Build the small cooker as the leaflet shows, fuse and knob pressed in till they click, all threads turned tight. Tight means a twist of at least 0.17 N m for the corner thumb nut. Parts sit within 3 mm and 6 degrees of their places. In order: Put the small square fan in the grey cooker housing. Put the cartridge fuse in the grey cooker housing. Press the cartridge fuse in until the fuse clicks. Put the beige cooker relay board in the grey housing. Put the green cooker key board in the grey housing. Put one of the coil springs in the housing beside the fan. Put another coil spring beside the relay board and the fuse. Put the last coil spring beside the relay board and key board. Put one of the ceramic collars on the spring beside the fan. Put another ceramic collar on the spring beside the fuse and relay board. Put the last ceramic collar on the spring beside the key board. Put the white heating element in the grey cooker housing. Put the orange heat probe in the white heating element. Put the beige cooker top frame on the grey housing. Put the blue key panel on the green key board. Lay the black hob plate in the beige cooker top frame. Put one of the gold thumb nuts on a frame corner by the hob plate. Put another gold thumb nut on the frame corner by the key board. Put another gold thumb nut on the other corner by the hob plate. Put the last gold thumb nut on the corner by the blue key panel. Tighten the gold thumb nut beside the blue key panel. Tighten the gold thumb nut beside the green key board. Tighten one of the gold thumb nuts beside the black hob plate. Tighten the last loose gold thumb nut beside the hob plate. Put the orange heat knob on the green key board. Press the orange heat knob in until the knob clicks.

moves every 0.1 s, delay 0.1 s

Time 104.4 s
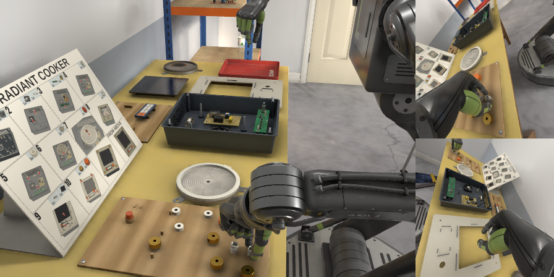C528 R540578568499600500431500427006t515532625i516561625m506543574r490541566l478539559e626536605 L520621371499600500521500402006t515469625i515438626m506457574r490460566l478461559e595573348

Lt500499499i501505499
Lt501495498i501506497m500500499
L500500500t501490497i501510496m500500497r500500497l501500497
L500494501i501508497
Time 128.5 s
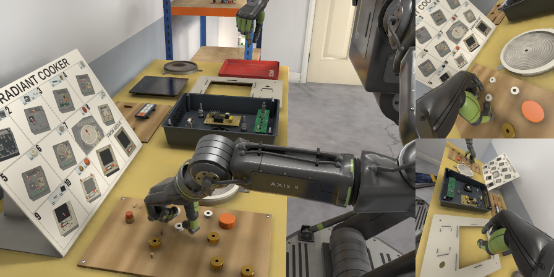C528 R540578568499600500431500427006t515532625i516561625m506543574r490541566l478539559e626536605 L486624389500600501575500434016t517475607i517431607m506457575r490460566l479461559e574572352

hold
L501503500499501501500
L502507500498501501500
L502509500
L501508500
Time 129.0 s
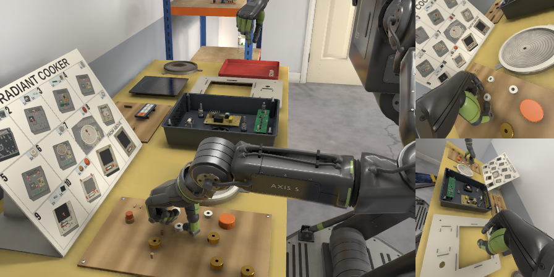C528 R540578568499600500431500427006t515532625i516561625m506543574r490541566l478539559e626536605 L486626389500600499575500434016t517475607i517431607m506457575r490460566l479461559e575573352

L500505500
hold
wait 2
Lt500495500i500504501
hold
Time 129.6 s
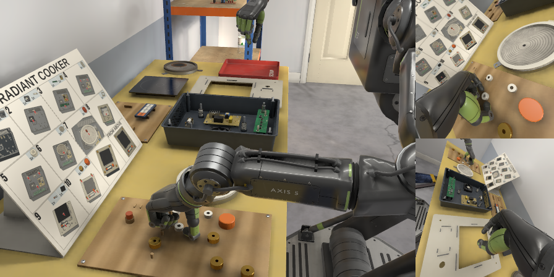C528 R540578568499600500431500427006t515532625i516561625m506543574r490541566l478539559e626536605 L486628389500600499575500434016t517475607i517431607m506457575r490460566l479461559e575574353

Li500505501
Li501505500
Lt500499500i501506500
Lt500503500i501506500
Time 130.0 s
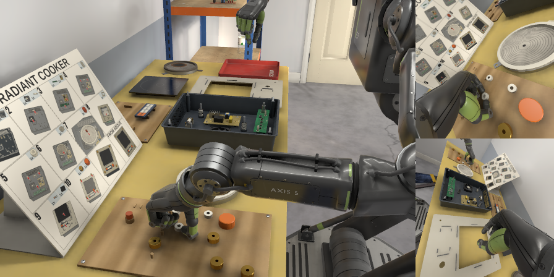C528 R540578568499600500431500427006t515532625i516561625m506543574r490541566l478539559e626536605 L486628389500600499575500434009t517470607i518436608m506457574r490460566l479461559e575574353

Li501506500
Li501506500
Li500506500
Li500503499
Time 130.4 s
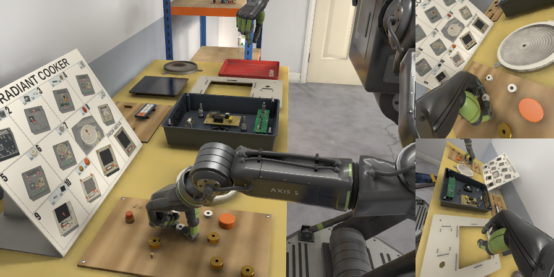C528 R540578568499600500431500427006t515532625i516561625m506543574r490541566l478539559e626536605 L486628389500600499575500434008t517473607i519443609m506457574r490460566l479461559e575574353

Lt500496499i500502498m500500499r500500499l500499500
Lt501494498i501503497m500500497r500500497l501499498
L501498500
L501495500t500495498i501506497m500500497r500500497l501500497
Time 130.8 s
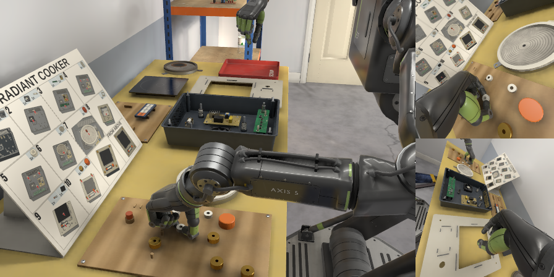C528 R540578568499600500431500427006t515532625i516561625m506543574r490541566l478539559e626536605 L486628389500600499575500434006t518471607i519444608m506457573r490460565l479461559e575574353

L500490500m500500497r500500497
L500485501t499497498m500500497r500500497l500500498
L500484510500501501500m500500497r500500497l500500498
L501486524500502500500
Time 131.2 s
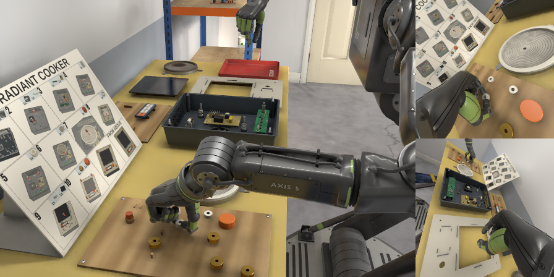C528 R540578568499600500431500427006t515532625i516561625m506543574r490541566l478539559e626536605 L486624389500600499575500434005t518469607i518443609m506457569r490460562l479461556e575572352

L501489537500503500500m500500497r500500497l500499498
L501490546500503500500
L501490550500503500500m500500497r500499497l500499498
L501490551500503500500
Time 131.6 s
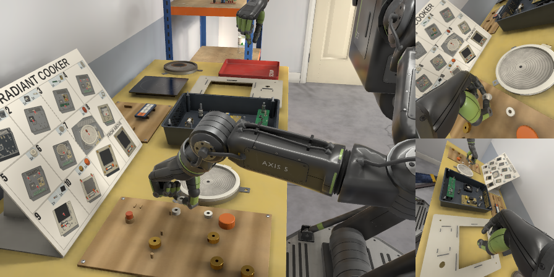C528 R540578568499600500431500427006t515532625i516561625m506543574r490541566l478539559e626536605 L487619403499600499572500431005t518469607i518443609m506457566r490460559l479460553e571574354

L502491550501503500500m500499498l500499498
L502491550501503500500
L502490550500504500500m500499498r499499499l500499499
L502490551500504500500
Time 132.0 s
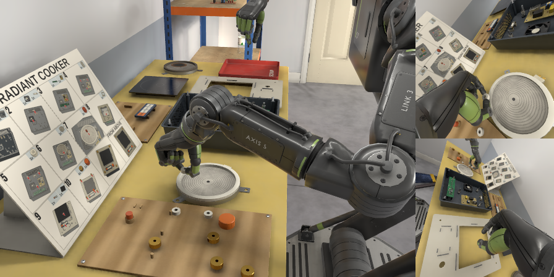C528 R540578568499600500431500427006t515532625i516561625m506543574r490541566l478539559e626536605 L487616425499600500569500428005t518469607i518443609m506456564r490459557l478459551e562581363

L501491550500503500500
L501491550500503500500r500498499
L502490550500504500500
L502490550500504500500
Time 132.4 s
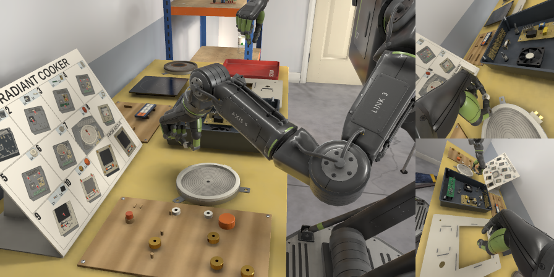C528 R540578568499600500431500427006t515532625i516561625m506543574r490541566l478539559e626536605 L488612447500600499566500425005t518469607i518443609m506455562r490458556l478458551e552586377

L502490549501503500500
L502490549501503501500
L502494546500503501500
L502501541500503500500
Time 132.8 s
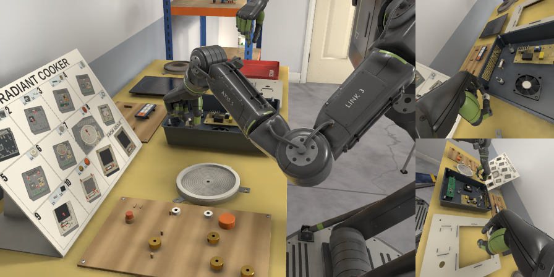C528 R540578569499600500431500427006t515532625i516561625m506543574r490541566l478539559e626536605 L488608469499600500562500421005t518469607i518443609m506455562r490457556l478458551e543587393

L502509530
L501516515
L501515504
hold
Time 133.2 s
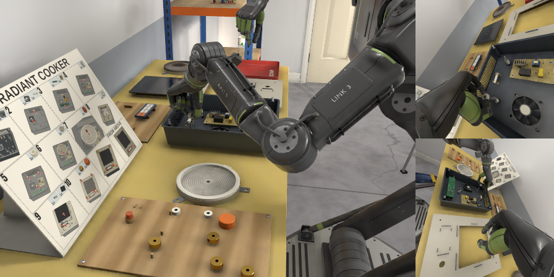C528 R540578569499600500431500427006t515532625i516561625m506543574r490541566l478539559e626536605 L489612483500600499559499420005t518469607i518443609m506455562r490457556l478458551e540589403

hold
L501499499
Lt498498498i502508496
hold
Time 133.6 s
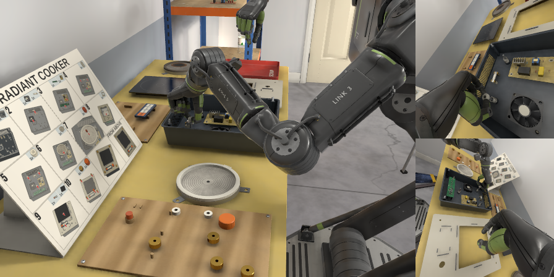C528 R540578569499600500431500427006t515532625i516561625m506543574r490541566l478539559e626536605 L489614483500600499560500420005t518469607i518443609m506455562r490457556l478458551e541589403

hold
L501499498
hold
hold
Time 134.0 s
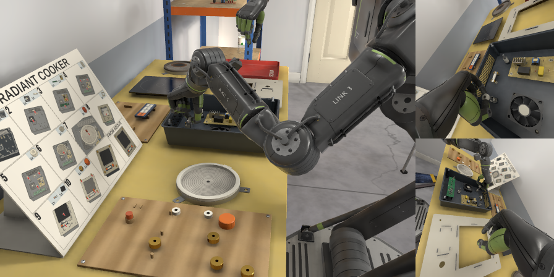C528 R540578569499600500431500427006t515532625i516561625m506543574r490541566l478539559e627536605 L489614483500600500560500420005t516469607i519443609m506455562r490457556l478458551e541590403

hold
L500501500501500503500
L499504500503500505500
L500506500
L500506499501500502500
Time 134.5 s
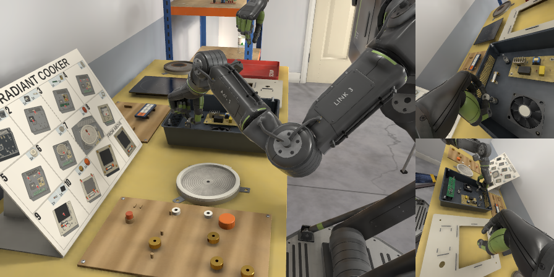C528 R540578569499600500431500427006t515532625i516561625m506543574r490541566l478539559e627536605 L489615483496600501559504420005t516469607i519443609m506455562r490457556l478458551e542591402

L500509499
L501512499
L501508499
hold
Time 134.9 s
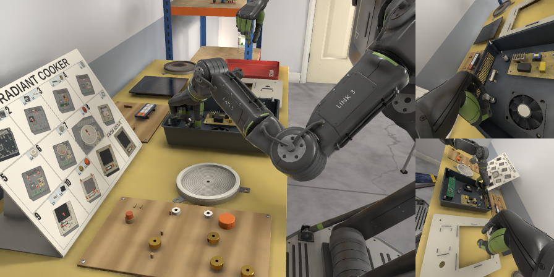C528 R540578569499600500431500427006t515532625i516561625m506543574r490541566l478539559e626536605 L488619483494600502559505420005t516469607i519443609m506455562r490457556l478458551e544592401

hold
Lt500498499i500506497
Lt500499500i500502499
Lt500501500i500499500
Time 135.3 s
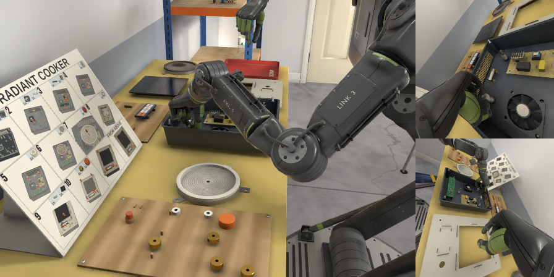C528 R540578569499600500431500427006t515532625i516561625m506543574r490541566l478539559e626536605 L488620483494600502559505420005t516469607i519443609m506455562r490457556l478458551e545593401

Lt500504500i501497500
Lt499506501i500495500
Lt500509500i499489498m500501505r500502504l501502502
Lt500503499i498492498m500501506l500501503
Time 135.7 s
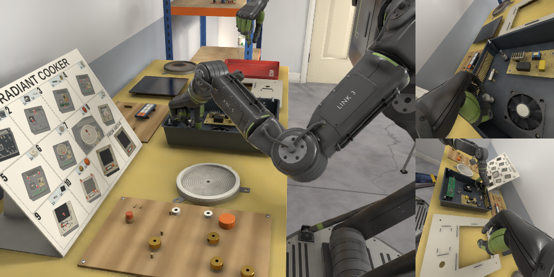C528 R540578569499600500431500427006t515532625i516561625m506543574r490541566l478539559e626536605 L488620483494600502559505420012t516474608i519439609m506455562r490457556l478458551e545593401

Lt501498499m500500506r500502507l501502506
Lt501496499i499500500m500500506r500500504
Lm500500506r500500503l500500502
L500497499r500500502l500500502
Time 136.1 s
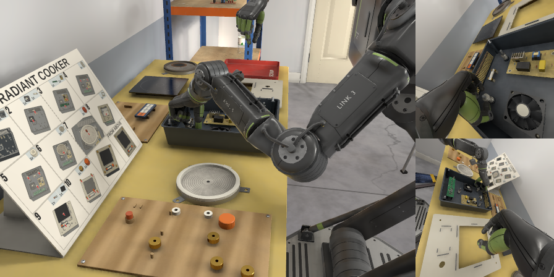C528 R540578569499600500431500427006t515532625i516561625m506543574r490541566l478539559e626536605 L488620483494600502559505420015t517474607i517432608m506456571r490459562l479461557e545593401

L501488499r500500502
L501477497500501500500r500500502
L500471488500504500500r500500502l500500501
L499472476500507500500
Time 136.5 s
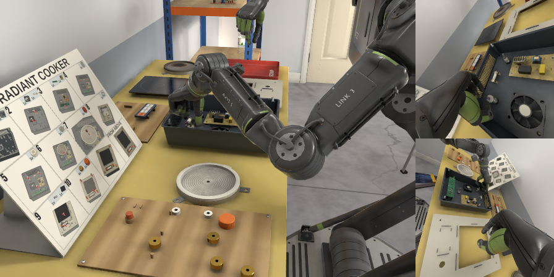C528 R540578569499600500431500427006t515532625i516561625m506543574r490541566l478539559e626536605 L489614482494600502558505419014t517474606i517432608m506456574r490459565l478461558e543591401

L498485463500510499500r500501501l501500501
L498499454500513499500
L498507449500514499500
L498508449499515499500
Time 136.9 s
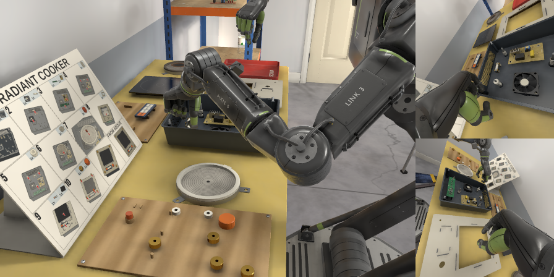C528 R540578568499600500431500427006t515532625i516561625m506543574r490541566l478539559e626536605 L487609466495600503544505410014t517474606i517432608m506456574r490460566l479461559e543586390

L498509449499515499500e512492473
L498509449499515499500
L498509449499514499500
L498508449499514500500
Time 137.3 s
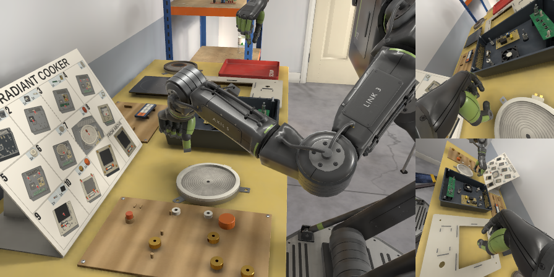C528 R540578568499600500431500427006t515532625i516561625m506543574r490541566l478539559e627536605 L486613444497600502523503403014t517474606i517432608m506456574r490460566l479461559e548582377

L498508449499515500500
L498508449499515499500
L497508449499515499500
L498508450499515499500
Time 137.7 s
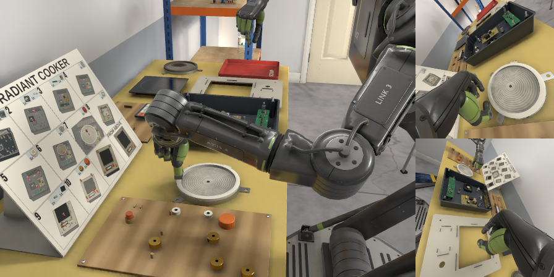C528 R540578568499600500431500427006t515532625i516561625m506543574r490541566l478539559e627536605 L485617422499600502502502400014t517474606i517432608m506456574r490460566l479461559e551578370

L498507454499514500500
L499507460499512500500
L499510473499508500500
L500512485499504500500
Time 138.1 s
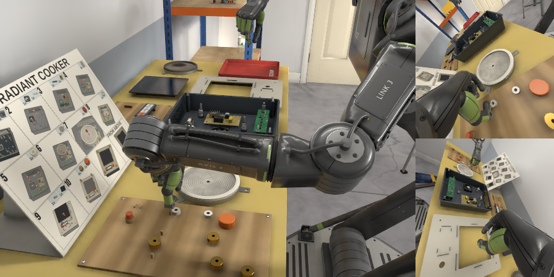C528 R540578568499600500431500427006t515532625i516561625m506543574r490541566l478539559e627536605 L484621404500600502483502401014t517474606i517432608m506456574r490460566l479461559e549574369

L500508494499502500500
hold
L501499500
hold
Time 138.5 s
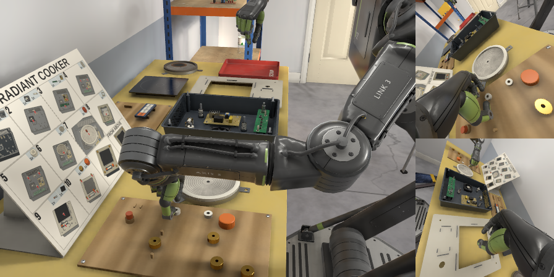C528 R540578568499600500431500427006t515532625i516561625m506543574r490541566l478539559e627536605 L484624401500600501480501402014t517474606i517432608m506456574r490460566l479461559e548574370

L501500500t500502500i500499500
L501504501
L501508502499500500500
L501509502i500499500
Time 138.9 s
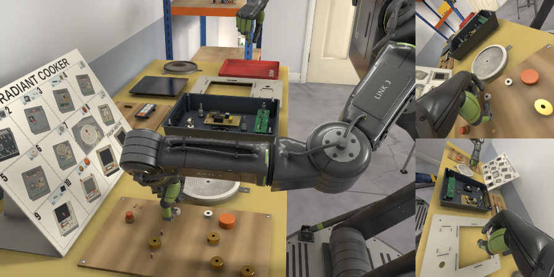C528 R540578568499600500431500427006t515532625i516561625m506543574r490541566l478539559e626536605 L484625402500600501480501402016t517475606i517432608m506456574r490460566l479461559e548574370

L500508501
hold
L501501500
hold
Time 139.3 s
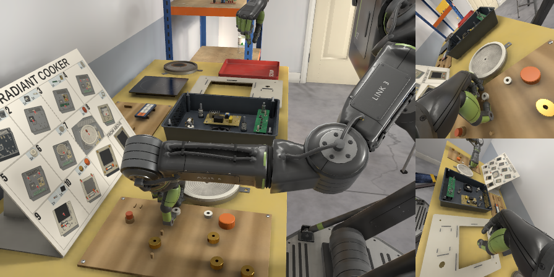C528 R540578568499600500431500427006t515532625i516561625m506543574r490541566l478539559e626536605 L484628402500600500480500402017t517475606i517431607m506456574r490460566l479461559e548576371

hold
Lt500495500i500505500
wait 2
Lt501498500i501505500
hold
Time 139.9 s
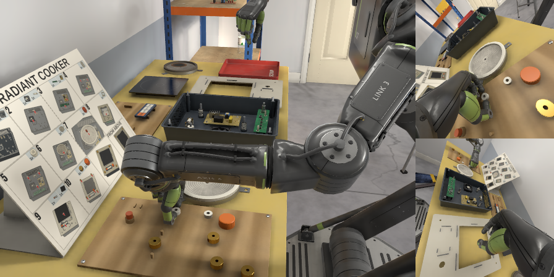C528 R540578568499600500431500427006t515532625i516561625m506543574r490541566l478539559e626536605 L484628402500600500480500402010t517471606i518436607m506456574r490460566l479461559e548576371

Lt500498500i500504501
Lt500497500i500504501
Lt500497500i500505500
Lt500500499i500501499
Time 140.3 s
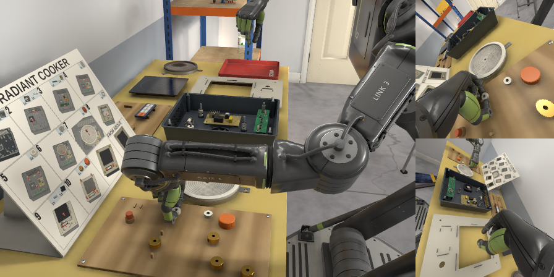C528 R540578568499600500431500427006t515532625i516561625m506543574r490541566l478539559e626536605 L484628402500600500480500402006t517469607i518440608m506456574r490460566l479461559e548576371

Lt501498498i501503498m500500497r500500497l500500498
L500499499t501497498
L501496499t501495498i501505498m500500497r500500497l501500497
L501492500m500500497r500500497
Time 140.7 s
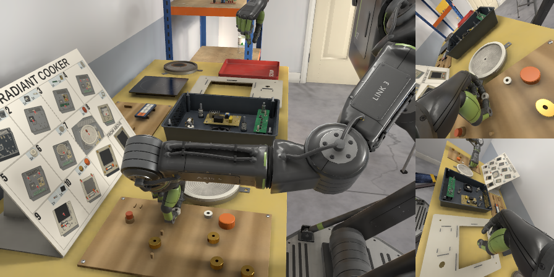C528 R540578568499600500431500427006t515532625i516561625m506543574r490541566l478539559e626536605 L484628402500600500480500402005t518468606i519440607m506456572r490460564l479461558e548576371

L501486502m500500497r500500497l501500498
L501481507500498500500m500500497r500500497l500500498
L502482521500493500500m500500497r500500497l500500498
L504486536500489500500
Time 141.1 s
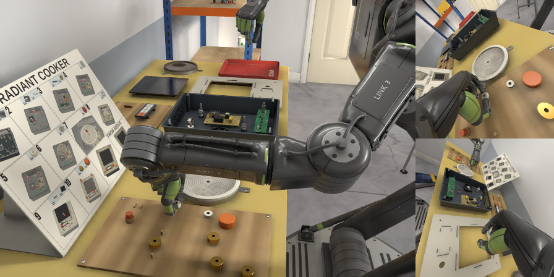C528 R540578568499600500431500427006t515532625i516561625m506543574r490541566l478539559e626536605 L484623403500600500481500402004t518468606i518440608m506456568r490460561l479460555e548574369

L506488547501486500500m500500497r500499497l500499498
L506487551501484500500
L506487553501483500500
L507487553500483500500m500499498r499499499l500499498
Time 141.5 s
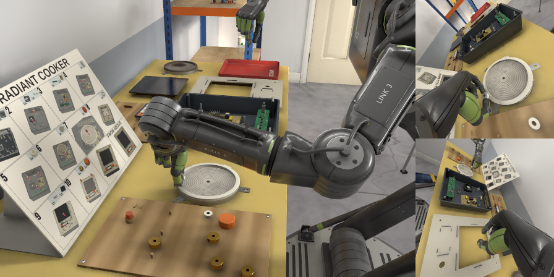C528 R540578568499600500431500427006t515532625i516561625m506543574r490541566l478539559e626536605 L486618422500600500501500400004t518467606i518440608m506456565r490459558l479460553e551578370

L507487553500483500500
L506486553501483500500
L506487553501483500500t500497499r500498499
L506487553501483500500
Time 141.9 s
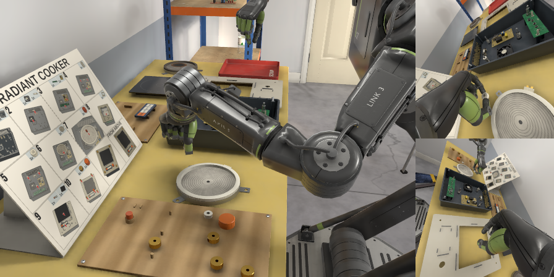C528 R540578568499600500431500427006t515532625i516561625m506543574r490541566l478539559e626536605 L489612445500600499526500404005t518467606i518440608m506455563r490459557l478459551e548582376

L506487552501483500500
L506487552500483500500
L506487552500483500500
L506486553500483500500
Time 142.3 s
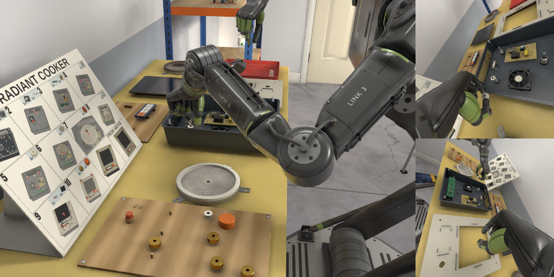C528 R540578568499600500431500427006t515532625i516561625m506543574r490541566l478539559e626536605 L491607468500600500550500413005t518468607i518440608m506455563r490457556l478459551e542585390

L506487552500483500500
L506487552500483500500
L506487551500484501500
L506490550500484501500
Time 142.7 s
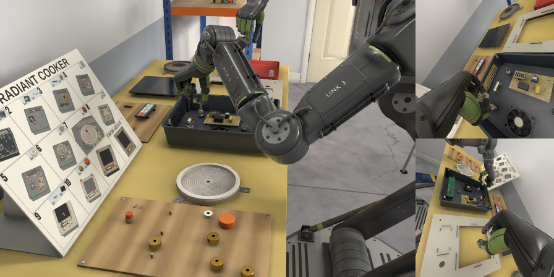C528 R540578569499600500431500427006t515532625i516561625m506543574r490541566l478539559e626536605 L493602491501600500570499428005t518468607i518440608m506455563r490457556l478459551e537586411

L506499546501485501500
L505508540501487500500
L503519528500490500500
L502526517500494501500
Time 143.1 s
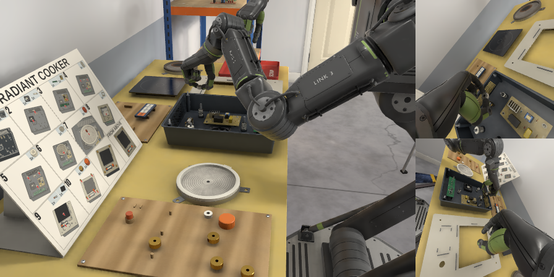C528 R540578569499600500431500427006t515532625i516561625m506543574r490541566l478539559e626536605 L495602511501600500584499446005t518468607i518440608m506455563r490457556l478459551e536585431

L502527507
L502523502501499500500
L501514500
hold
